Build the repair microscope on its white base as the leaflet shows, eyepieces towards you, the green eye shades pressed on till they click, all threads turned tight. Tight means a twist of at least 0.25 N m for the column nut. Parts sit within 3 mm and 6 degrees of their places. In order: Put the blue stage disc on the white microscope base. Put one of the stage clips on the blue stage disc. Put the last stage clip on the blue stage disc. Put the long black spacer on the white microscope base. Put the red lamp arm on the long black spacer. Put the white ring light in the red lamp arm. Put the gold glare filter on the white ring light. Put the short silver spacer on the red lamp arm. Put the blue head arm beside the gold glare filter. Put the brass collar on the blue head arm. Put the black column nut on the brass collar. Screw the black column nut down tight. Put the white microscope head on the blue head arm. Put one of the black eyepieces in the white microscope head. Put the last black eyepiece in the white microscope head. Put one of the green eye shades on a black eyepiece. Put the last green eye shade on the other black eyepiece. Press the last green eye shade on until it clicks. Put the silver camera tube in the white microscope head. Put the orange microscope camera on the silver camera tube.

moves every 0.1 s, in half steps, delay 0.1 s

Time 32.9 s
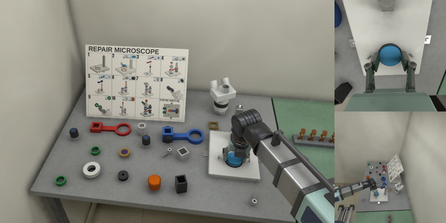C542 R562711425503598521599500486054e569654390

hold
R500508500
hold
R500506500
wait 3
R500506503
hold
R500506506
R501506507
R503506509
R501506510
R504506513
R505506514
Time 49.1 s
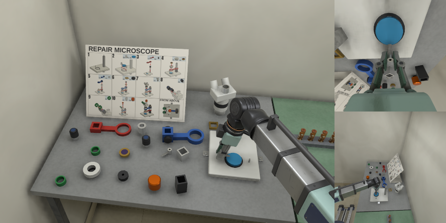C542 R549707427480598502488500401015e568651403

R497528500
R497526500
R497524500
hold
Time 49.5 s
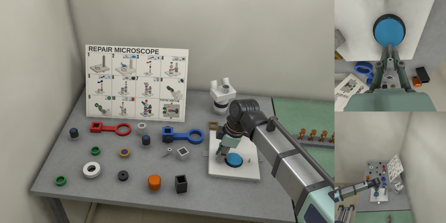C542 R549710427480598502488500401015e568653403

R497516500
R497512500
R497506500
R497502500
R497500500
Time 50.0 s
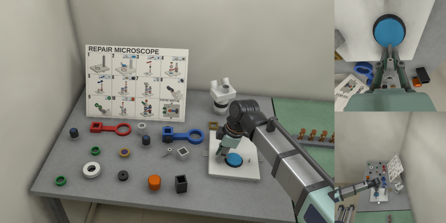C542 R549710427480598502488500401015e568653402

hold
hold
R497500500500498500510
hold
hold
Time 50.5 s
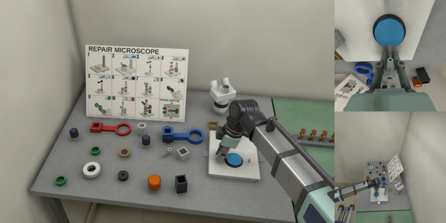C542 R549710427480598502489500401018e568653402

R500500500
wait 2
R506476500500500500509
R508454500500498500500
R501440501501492499500
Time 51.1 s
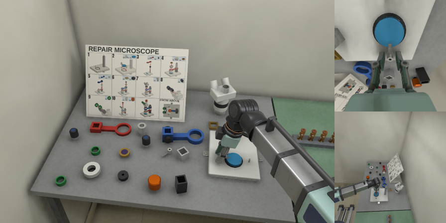C542 R548709427480598502489500401034e568652402

R484448504502484496500
R450464512503474492500
R419480519504466490500
R393492524505458487500
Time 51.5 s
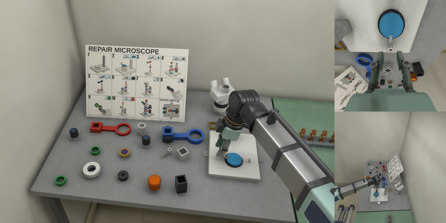C542 R547700428482598502496501400034e565645403

R385498527506454486500
R383500525506450486500
R383504525505450487500
R383506525502450487500
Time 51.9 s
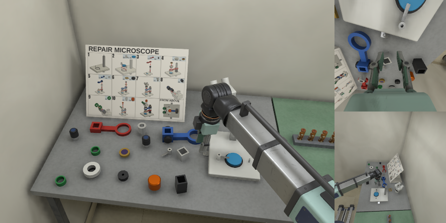C542 R529700432489599501521503402034e546643409

R383510525502452487500
R395516523500458489500
R413522519500466492500
R443534513500476494500
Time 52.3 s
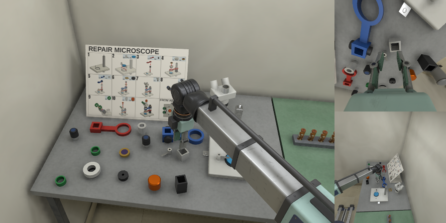C542 R510701436497600500547502412034e525644415

R470540506502482496500
R490534501500490497500
hold
R500506500500498500500
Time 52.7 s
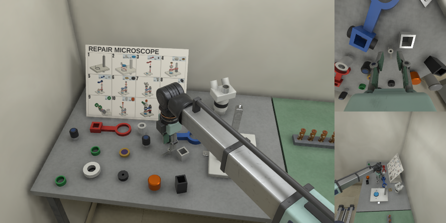C542 R503707438500600500558500418034e517649417

R500500500
hold
hold
R503516500
R503532500500502500500
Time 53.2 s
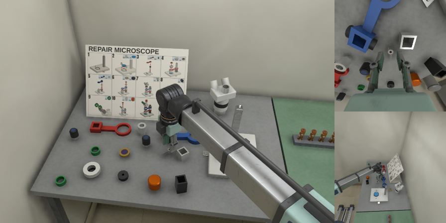C542 R503707438500600500559500419034e517650417

R503544500
R501542499
R501528499
hold
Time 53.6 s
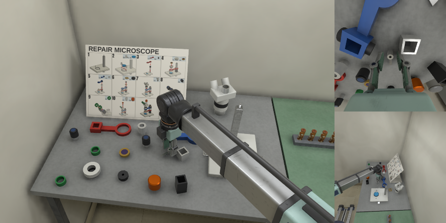C542 R503714438500600500558500418034e517655417

hold
hold
R500500500500500500466
hold
hold
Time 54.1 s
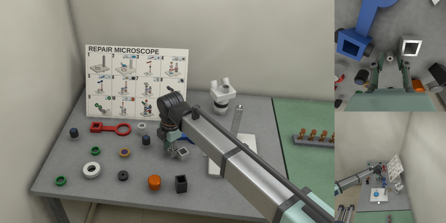C542 R503715438500600500558500418034e517656417

hold
hold
hold
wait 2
R500476500
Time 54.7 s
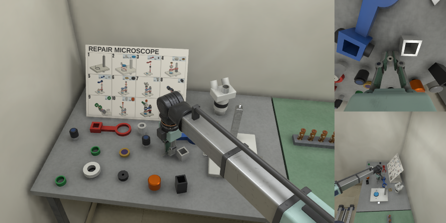C542 R503715437500600500558500418015e517656417

R503452500500502500500
R514436498500508500500
R531436495500514500500
R564444489500520500500
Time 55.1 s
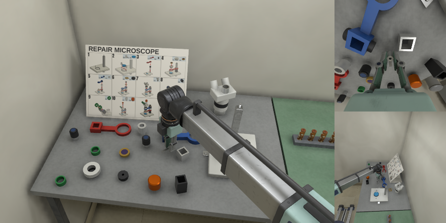C542 R504708437500600500556500417015e518651417

R594448482500526500500
R621456476500532500500
R631464475500536500500
R638472474499538499500
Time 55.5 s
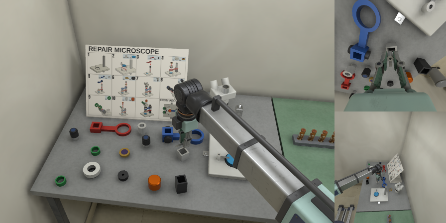C542 R522699434499600500541500409015e535642412

R638478474499540499500
R639486472499540499500
R639490472500540500500
R639496472500538500500
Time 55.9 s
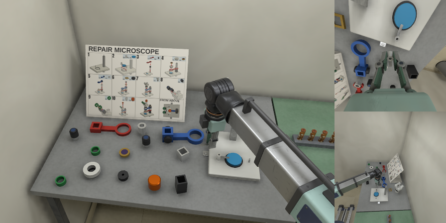C542 R542696430500600500522500402015e550640408

R638498474500538500500
R628502475499534499500
R615504479500530497500
R590516484500524497500
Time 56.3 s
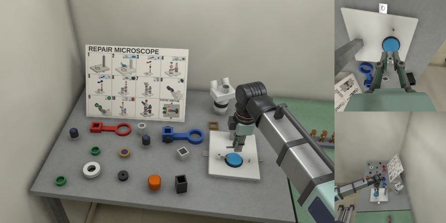C542 R564696426499600500501500400015e570640403

R565528487500518497500
R537542492500514500500
R517548498500510500500
R504538499
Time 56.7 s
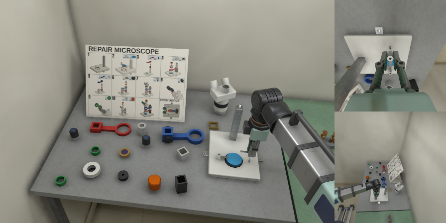C542 R575700424500600500490500400015e581643400

R500520500500504500500
hold
hold
hold
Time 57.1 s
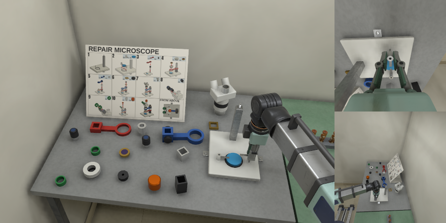C542 R575704424500600500488500401015e581647400

R500502500
R500506500
R500510500500498500500
R500512500
R500512500
R500512500
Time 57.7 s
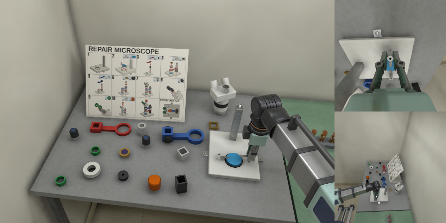C542 R575705424500600500488500401015e581648400

R500512500
R500516500
R500516500
R500518500
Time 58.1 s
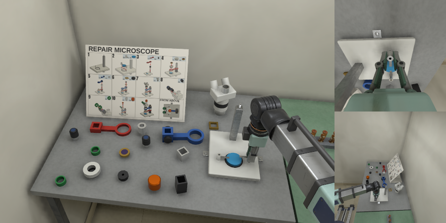C542 R575706424500600500489500401015e581649400

R500520500
R500522500
R500524500
R500526500
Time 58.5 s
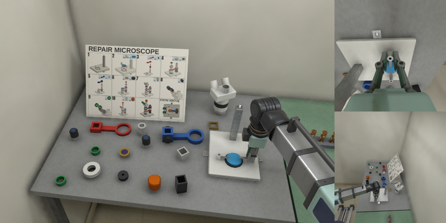C542 R575708424500600500489500401015e581650400

R500526500
R500526500
R500522500
hold
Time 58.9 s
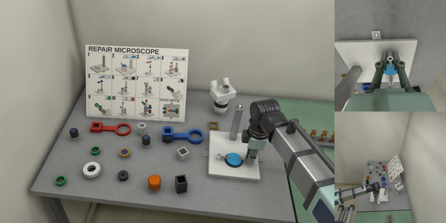C542 R575710424500600500489500401015e581652400

R500518500
R500510500
R500506500
R500502500
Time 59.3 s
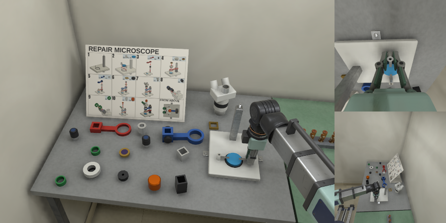C542 R575710424500600500489500401015e581652400

R500500500
hold
R500498500
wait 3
R500498500500500500510
hold
hold
